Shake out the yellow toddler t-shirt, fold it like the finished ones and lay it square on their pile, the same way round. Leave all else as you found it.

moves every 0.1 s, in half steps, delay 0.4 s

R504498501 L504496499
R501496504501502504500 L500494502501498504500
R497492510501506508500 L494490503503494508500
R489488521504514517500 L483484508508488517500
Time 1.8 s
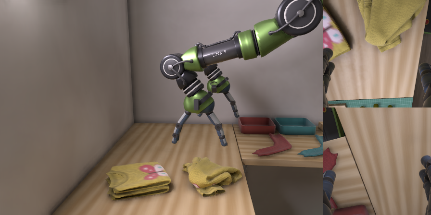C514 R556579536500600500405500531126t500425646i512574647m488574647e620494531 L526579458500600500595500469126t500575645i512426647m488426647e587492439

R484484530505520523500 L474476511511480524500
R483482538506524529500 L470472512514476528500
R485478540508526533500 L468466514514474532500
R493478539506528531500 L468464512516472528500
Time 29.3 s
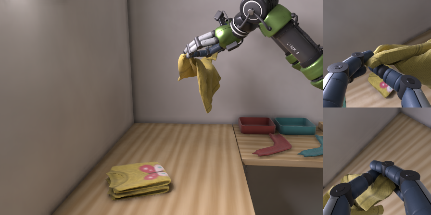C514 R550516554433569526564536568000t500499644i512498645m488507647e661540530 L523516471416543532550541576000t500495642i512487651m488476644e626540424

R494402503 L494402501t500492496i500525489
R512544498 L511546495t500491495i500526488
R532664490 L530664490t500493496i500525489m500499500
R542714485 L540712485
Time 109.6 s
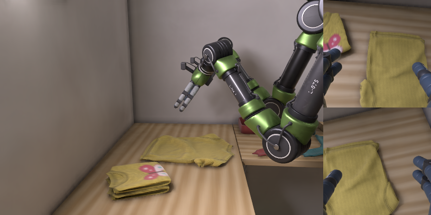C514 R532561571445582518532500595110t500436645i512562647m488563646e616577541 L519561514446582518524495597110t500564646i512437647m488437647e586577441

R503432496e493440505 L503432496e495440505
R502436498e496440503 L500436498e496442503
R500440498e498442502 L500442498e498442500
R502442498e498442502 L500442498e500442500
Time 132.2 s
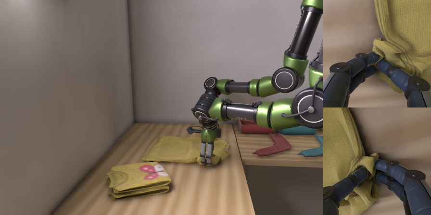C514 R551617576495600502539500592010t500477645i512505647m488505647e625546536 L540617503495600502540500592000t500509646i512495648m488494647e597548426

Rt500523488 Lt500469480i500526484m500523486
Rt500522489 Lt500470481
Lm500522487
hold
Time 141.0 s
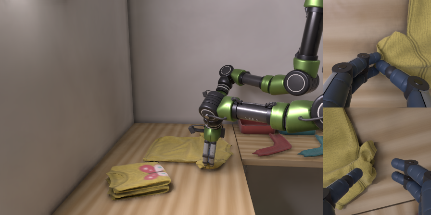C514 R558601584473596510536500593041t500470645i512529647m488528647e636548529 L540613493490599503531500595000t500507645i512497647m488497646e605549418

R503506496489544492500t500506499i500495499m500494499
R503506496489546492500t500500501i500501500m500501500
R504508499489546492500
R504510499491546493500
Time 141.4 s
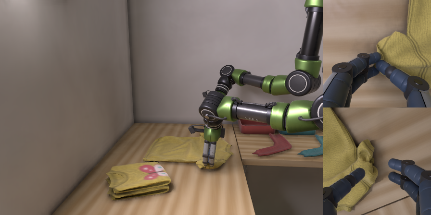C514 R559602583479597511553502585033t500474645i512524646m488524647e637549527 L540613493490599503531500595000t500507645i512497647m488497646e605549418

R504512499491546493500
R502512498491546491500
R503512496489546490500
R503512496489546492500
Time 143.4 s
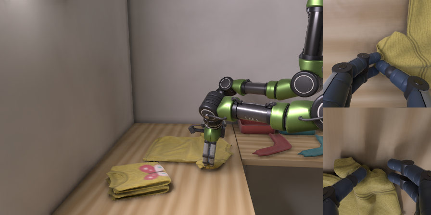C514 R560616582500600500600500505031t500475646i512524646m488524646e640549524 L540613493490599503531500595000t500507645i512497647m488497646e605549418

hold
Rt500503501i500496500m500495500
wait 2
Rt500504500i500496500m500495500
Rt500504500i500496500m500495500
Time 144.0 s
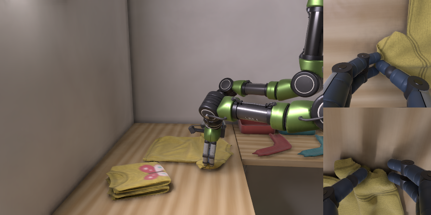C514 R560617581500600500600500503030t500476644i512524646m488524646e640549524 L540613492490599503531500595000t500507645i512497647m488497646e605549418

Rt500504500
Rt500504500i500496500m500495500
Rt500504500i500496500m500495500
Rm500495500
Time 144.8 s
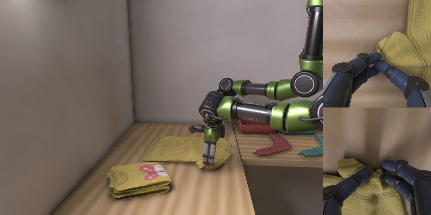C514 R559617581499600500600501503015t500483645i512516646m488513647e640549524 L540613492490599503531500595000t500507645i512497647m488497646e605549418

Ri500494499m500493499
R504508499i500493499m500493499
Ri500494499m500493499
Ri500495500
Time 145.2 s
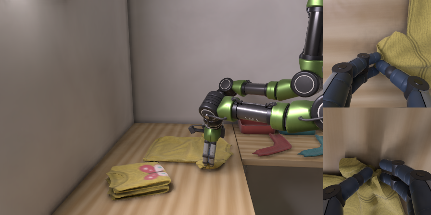C514 R559617581499600500600501503009t500485646i512512647m488510647e640549524 L540613492490599503531500595000t500507645i512497647m488497646e605549418

Rt500499501i500495500
Rt500509497i500494497m500490495
Rt500520491i500486492m500482490
Rt500529484i500480487m500475485
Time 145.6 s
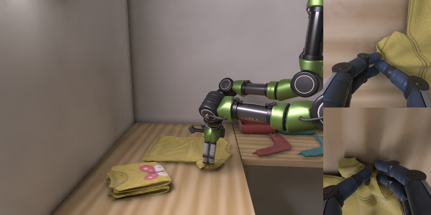C514 R559617581500600500600500503004t500483645i512505646m488505648e640549524 L540613492490599503531500595000t500507645i512497647m488497646e605549418

Rt500526486i500484490
Rt500524487i500488492
hold
hold
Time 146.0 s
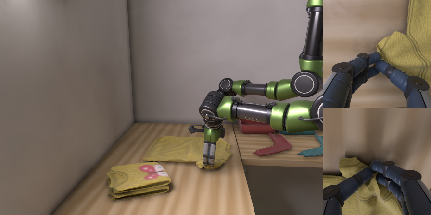C514 R559617581500600500600500503000t500487643i512496643m488502647e640549524 L540613492490599503531500595000t500507645i512497647m488497646e605549418

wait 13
R504498499
R504494501
R505486505
R507480507
R507474511
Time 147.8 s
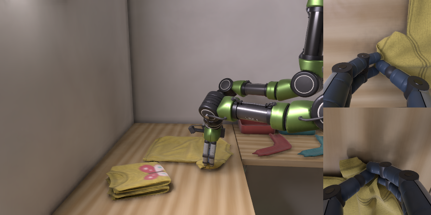C514 R560617581500600500600500503000t500489643i512493642m488502647e640549524 L540613492490599503531500595000t500507645i512497647m488497646e605549418

R509474511
R508474513
R510476513
R510480515
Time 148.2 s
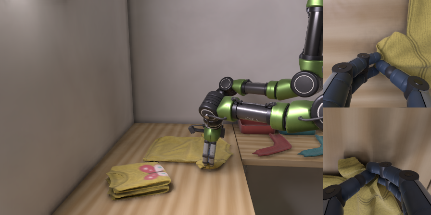C514 R560615582500600500600500503000t500489642i512493642m488502647e640549524 L540613493490599503531500595000t500507645i512497647m488497646e605549418

R510482517
R510484517
R508488515
R507492509
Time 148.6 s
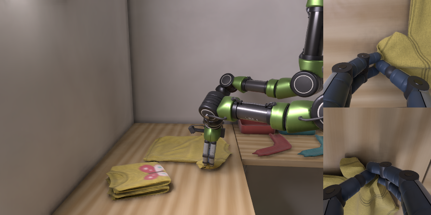C514 R561612584500600500600500503000t500489642i512493642m488502647e640549524 L540613493490599503531500595000t500507645i512497647m488497646e605549418

hold
hold
hold
hold
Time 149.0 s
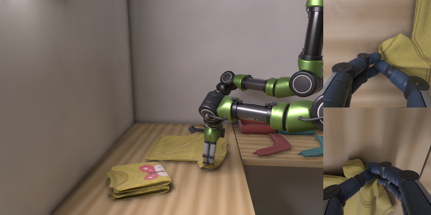C514 R563609587500600500600500503000t500489642i512493642m488502647e639549525 L540613493490599503531500595000t500507645i512497647m488497646e605549418

R501492494502500500500
R500486488502498500500
R497476479504496501500
R496470471504494501500
R495468465504494501500
R493468463504494501500
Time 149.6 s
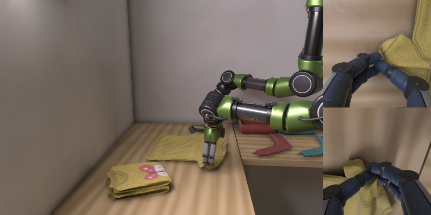C514 R563608587500600500600500504000t500490642i512493642m488502647e639549524 L540613493490599503531500595000t500507645i512497647m488497646e605549418

R493470461504494501500
R493472459504494501500
R494474457504492501500
R492474455504492501500
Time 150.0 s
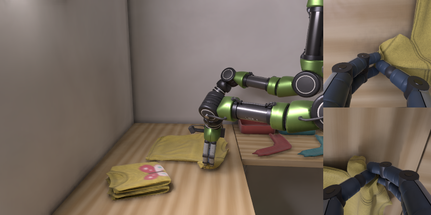C514 R562605583500600502600500506000t500490642i512493642m488502647e641549523 L540613493490599503531500595000t500507645i512497647m488497646e605549418

R492476455504492501500
R492478453502492500500
R492482453502494502500
R492488453502494500500
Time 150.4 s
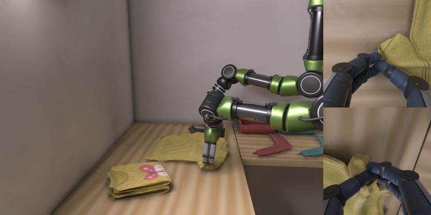C514 R561600577500600505599500510000t500490642i512493642m488502647e644549520 L540613493490599503531500595000t500507645i512497647m488497646e605549418

R494494451502494500500
R494500451500494500500
R493504449500494502500
R492506451500494502500
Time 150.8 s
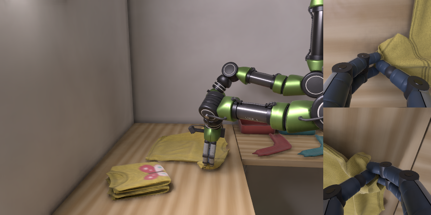C514 R559597570499600506599500514000t500490642i512493642m488502647e646549518 L540613492490599503531500595000t500507645i512497647m488497646e605549418

R492510451500494500500
R494512451500494500500
R494514453
R494516455500496502500
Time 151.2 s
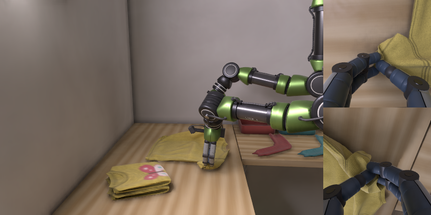C514 R558597562499600507599500517000t500490642i512493642m488502647e649549517 L540613492490599503531500595000t500507645i512497647m488497646e605549418

R493520459498496502500
R495526459498496500500
R495530461498496500500
R497534463498496500500
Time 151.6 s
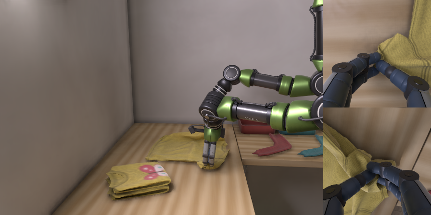C514 R557599555499600507598500520000t500490642i512493642m488502647e652548516 L540613492490599503531500595000t500507645i512497647m488497646e605549418

R496538467498496500500
R496538469498496500500
R497540473
R497540477496498501500
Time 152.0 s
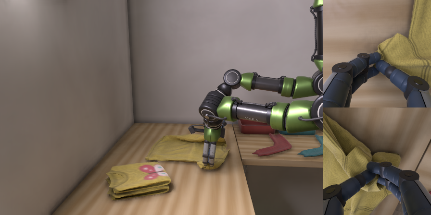C514 R556604549499600506598500522000t500490642i512494642m488502647e653548517 L540613492490599503531500595000t500507645i512497647m488497646e605549418

R498536482
R500530488
R499520492498500500500
R501510496
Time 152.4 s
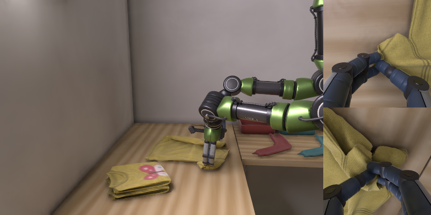C514 R555610544499600505597499524000t500490642i512494642m488502647e654548517 L540613492490599503531500595000t500507645i512497647m488497646e605549418

hold
hold
hold
hold
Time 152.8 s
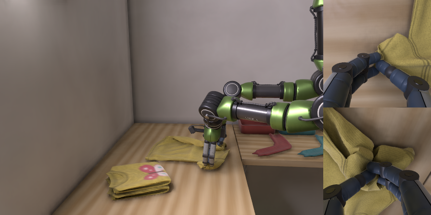C514 R555614542499600504597500524000t500490642i512494642m488502647e654548517 L540613492490599503531500595000t500506645i512497647m488497646e605549418

hold
R502502500
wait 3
R502490500
R503480504502500500500
R505466511502502500500
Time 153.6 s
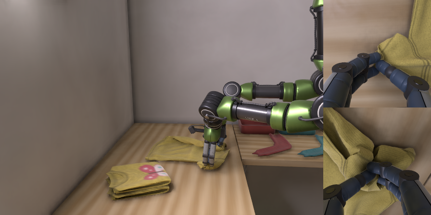C514 R555615542499600503597500524000t500490642i512494642m488502647e654548517 L540613492490599503531500595000t500506645i512497647m488497646e605549418

R504456517
R505454523502502500500
R506456529504502501500
R507462535504504501500
R509466540502506500500
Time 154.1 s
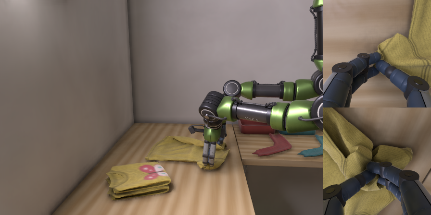C514 R555613543499600504597500524000t500490642i512494642m488502647e654548517 L540613492490599503531500595000t500506645i512497647m488497646e605549418

R510468548502506500500
R511472552502506500500
R512476558502506500500
R512480560502508500500
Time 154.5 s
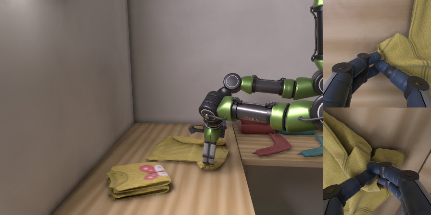C514 R556606547499600505597500523000t500490642i512494642m488502647e654548517 L540613492490599503531500595000t500506645i512497647m488497646e605549418

R512484562502508500500
R512490560502508500500
R514496560500508500500
R514502560500508500500
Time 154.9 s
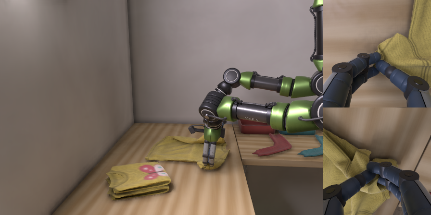C514 R557601555499600506598500519000t500490642i512494642m488502647e652548516 L540613492490599503531500595000t500506645i512497647m488497646e605549418

R514508562498508500500 L502500500
R514512562498508500500
R514516560498508500500 L504500503
R512518558498508500500 L502500502
